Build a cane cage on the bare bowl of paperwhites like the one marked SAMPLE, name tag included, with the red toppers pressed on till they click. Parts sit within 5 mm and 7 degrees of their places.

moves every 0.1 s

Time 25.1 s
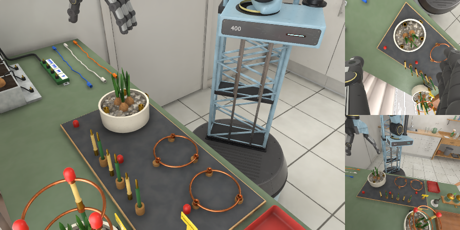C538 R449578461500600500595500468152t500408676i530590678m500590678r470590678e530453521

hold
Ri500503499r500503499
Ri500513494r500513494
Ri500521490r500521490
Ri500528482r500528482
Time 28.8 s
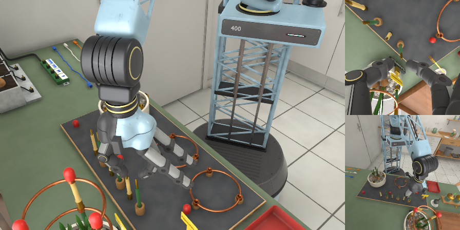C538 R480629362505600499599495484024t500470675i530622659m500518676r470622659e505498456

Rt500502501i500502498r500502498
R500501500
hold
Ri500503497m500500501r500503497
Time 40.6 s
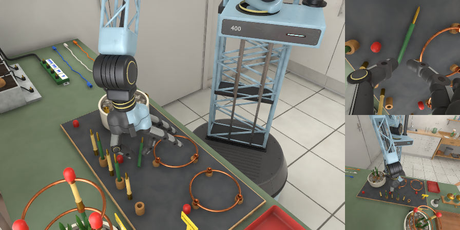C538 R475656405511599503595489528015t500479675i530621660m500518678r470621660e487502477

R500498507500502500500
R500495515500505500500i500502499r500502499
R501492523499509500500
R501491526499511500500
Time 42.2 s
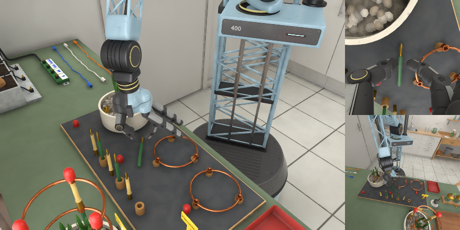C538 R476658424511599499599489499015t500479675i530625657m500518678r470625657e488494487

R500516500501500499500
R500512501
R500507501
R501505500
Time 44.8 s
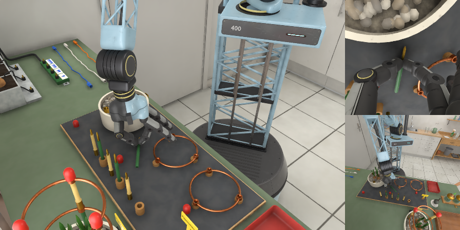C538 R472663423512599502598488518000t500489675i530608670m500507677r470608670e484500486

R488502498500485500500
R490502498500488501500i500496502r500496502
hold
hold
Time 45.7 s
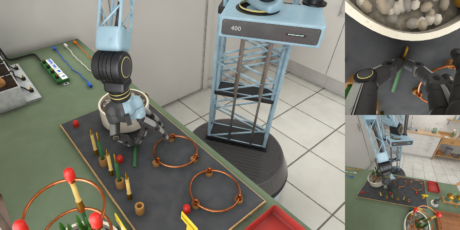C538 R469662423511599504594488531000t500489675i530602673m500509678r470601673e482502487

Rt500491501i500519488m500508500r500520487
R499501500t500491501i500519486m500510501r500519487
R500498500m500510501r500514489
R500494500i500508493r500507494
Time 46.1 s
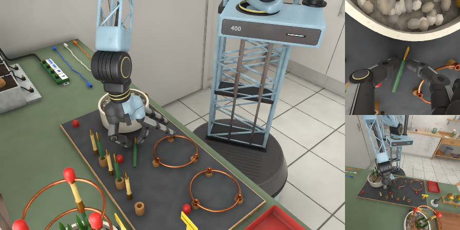C538 R469662423511599504594489531014t500481676i530622659m500518678r470623658e482502487

R500487500m500502500
R500481500m500499500r500503497
R500484501
R500493500m500499500
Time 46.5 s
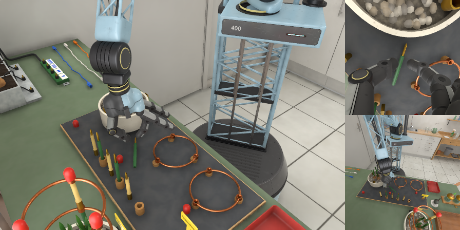C538 R469656423510599504594489531015t500480676i530625657m500519678r470622659e484498490

hold
hold
hold
Rt500494502m500506502
Rt500474507m500525506
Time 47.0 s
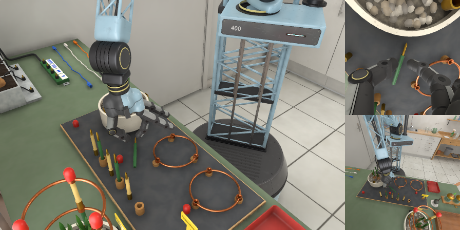C538 R469656423511599504594489531017t500479676i530625657m500519678r470622659e484498490

Rt500452506m500551505
Rt500436499m500562499
Rm500550494
hold
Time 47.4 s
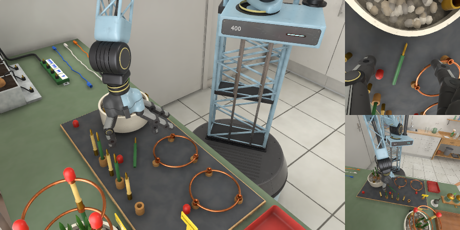C538 R469656423511599504594489531132t500423681i530625657m500579682r470622659e484498490

Rt500484494
hold
Rt500496498m500501499r500502498
R500494500t500501499m500496500
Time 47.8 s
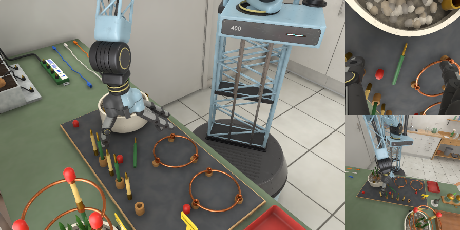C538 R469656423511599504594489531152t500409676i530625657m500590678r470622659e484498490

R500485500500501499500t500506500m500493500
R501476500500502499500t500509500m500490500
R501472500500503499500t500511500m500490500
R502482499500503499500t500510499m500489499
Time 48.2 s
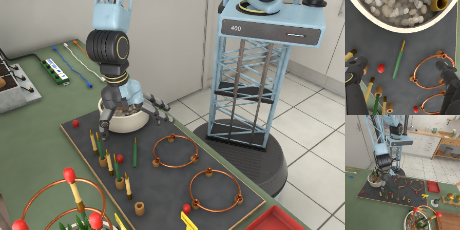C538 R469647423511599503595488528138t500418676i530625657m500579678r470621660e486493493

R504499497500503498500t500508499m500489499
R503516496500503498500t500506500m500489500
R502525497500503499500t500506500m500490500
R502526499499503499500t500506500m500489500
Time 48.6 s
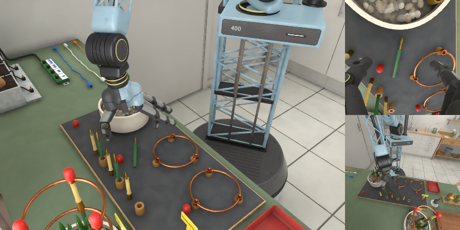C538 R471652421514599503596486524117t500426676i530625657m500566678r470621660e485496491

R501523500t500508500m500488500
R499519501t500508499m500488500
R500516500500501500500t500509499m500488500
R501510500t500509500m500488497
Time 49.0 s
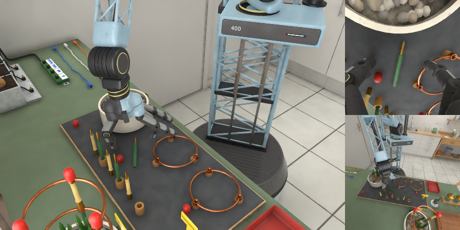C538 R471660421515599502596485522094t500435676i530625657m500553678r470621660e482502489

Rt500509500m500488492
Rt500509500m500488487
Rt500510500m500489485
Rt500509500m500490489
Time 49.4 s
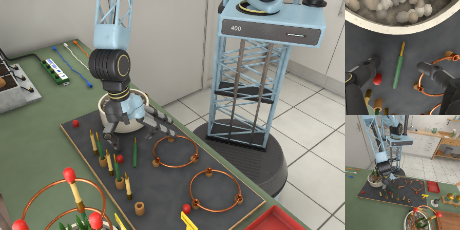C538 R471661421515599502596485522069t500444676i530625657m500536666r470621660e481502489

R500500500t500510496m500490494
Rt500511491m500490499
Rt500512486m500495500
Rt500511485m500495500
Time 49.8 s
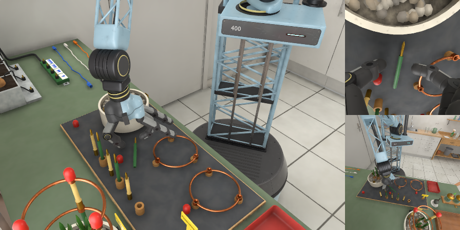C538 R471661421515599502596485522044t500458669i530625657m500526660r470621660e481502489

Rt500510489m500495500
Rt500508495
Rt500507499
Rt500506501m500499500
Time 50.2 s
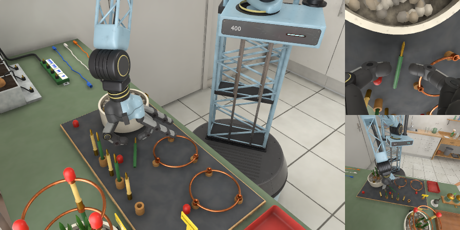C538 R471661421515599502596485522029t500469657i530625657m500521660r470621660e481502489

Rt500506501
Rt500506500
Rt500505500
Rt500502498i500498502m500495497r500502498
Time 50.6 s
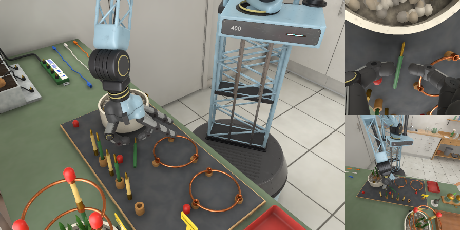C538 R471661421515599502596485522023t500475658i530625657m500521660r470621660e481502489

R500505499t500501500i500500501m500500499r500503497
R500513499t500501500m500501500r500504496
R500516499
R500513500
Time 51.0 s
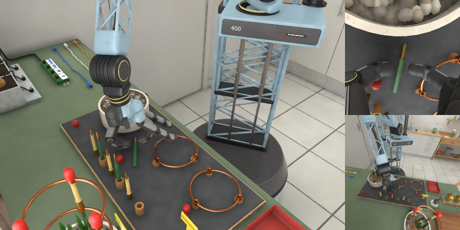C538 R471665421515599502596485522021t500476658i530624658m500521659r470621660e480505487

R500508500i500501499r500503497
R500505500
R500503500
Rr500503497
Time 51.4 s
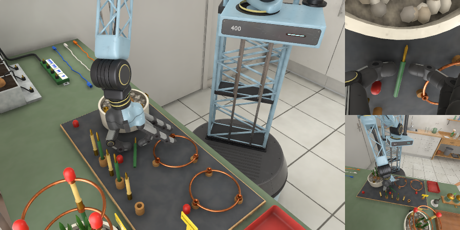C538 R471668421514599502597486522020t500477657i530623658m500521660r470620661e480507486

hold
Rr500503497
Rr500506495
Rt500503501m500496501
Rt500504501
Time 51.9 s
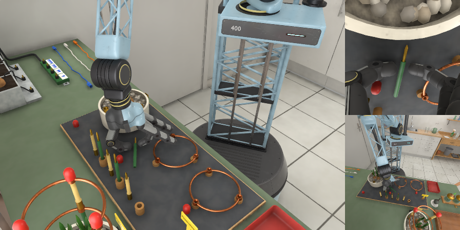C538 R471668421514599502597486522018t500478657i530623658m500520660r470623659e480507486

Rm500495500
Rt500504500m500494499
Rt500503500m500494499
Rt500503500m500495500
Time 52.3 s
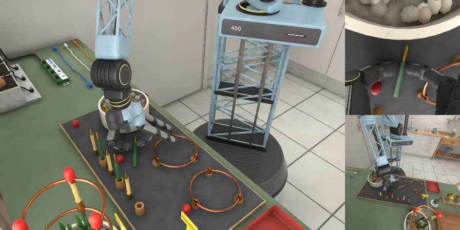C538 R471668421514599502597486522008t500482657i530623658m500513660r470624658e480507486

Rt500503500m500495500
Rt500504500m500495500
Rm500500501
Rt500499500m500499500
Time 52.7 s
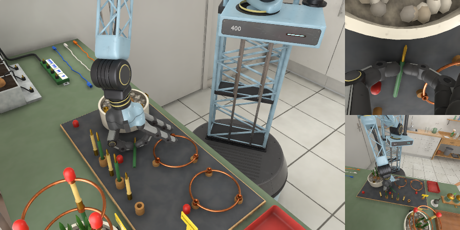C538 R471668421514599502597486522003t500484658i530623658m500511661r470624658e480507486

Rt500501499i500499500m500496498r500499501
Rt500501499i500495504m500494497r500494505
Rt500502499i500493506r500492507
Rt500503499i500494505r500491507
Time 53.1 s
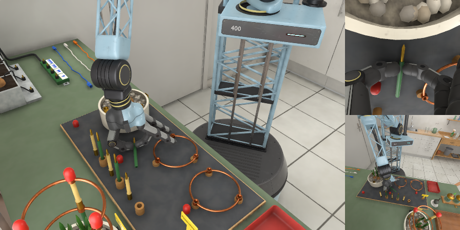C538 R471668421514599502596486522002t500484657i530615665m500509660r470618662e480507486

Ri500496503r500492506
Ri500497502
Ri500497502r500494504
R500499500i500498501r500494504
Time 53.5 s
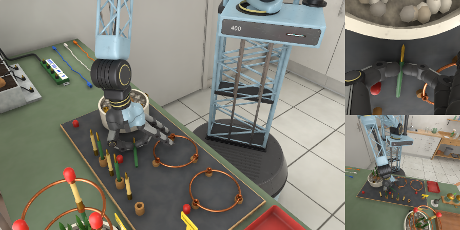C538 R471668421514599502596486522002t500484657i530611668m500509660r470611668e480507486

R500496500i500497502r500494504
R500492500i500496502m500495498r500495503
R500490500i500496503
R500490500
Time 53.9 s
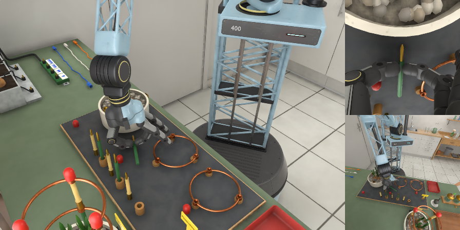C538 R471665421515599502596485522002t500484658i530608670m500509660r470605672e480505487

R500489500i500497502r500498501
R500491500i500501499r500498501
hold
Ri500501499r500498501
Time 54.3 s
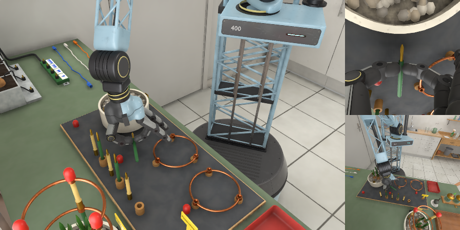C538 R471662421515599502596485522001t500484658i530608670m500509660r470603673e481503488

Ri500498501r500498501
hold
R501495500i500497502r500498501
R500488500
R500480501503499501500
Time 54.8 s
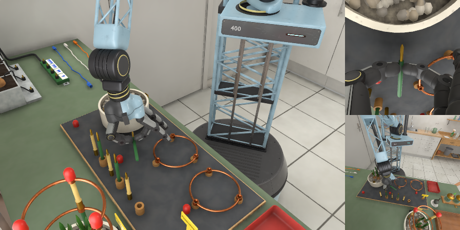C538 R471660421515599502596485522001t500484658i530604672m500509660r470601674e482501489

R500475501507497502500
R501475501511494504500
R502477504514492505500
R502480506516491506500
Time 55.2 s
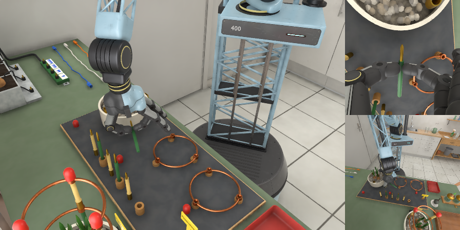C538 R471650423509598516595487527001t500484658i530604673m500509660r470601674e489495483

R501482507517491507500
R502484508517491507500
R503485509517491507500
R502486510516491508500
